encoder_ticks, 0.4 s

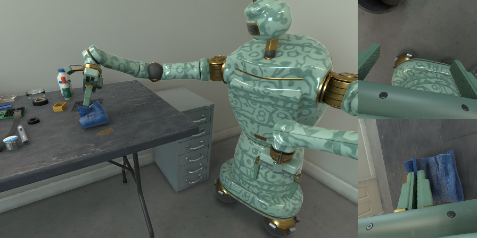R joints 107 56 -47 59 128 -97 -131, 765 -437 812, 52 49 -70, -15 -75 -64, 3. L joints 120 43 -115 142 -136 89 -105, 419 160 576, 0 0 -100, 0 -100 0, 110. Torso joints 12. Camera 1013 291 1089, -64 -63 -44, -70 71 0
3267,2689,1515,2724,3500,949,556,3,3417,2537,738,3658,497,3059,856,110,12

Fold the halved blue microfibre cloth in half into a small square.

3216,2680,1558,2611,3579,926,444,1,3417,2537,738,3659,497,3059,856,110,12
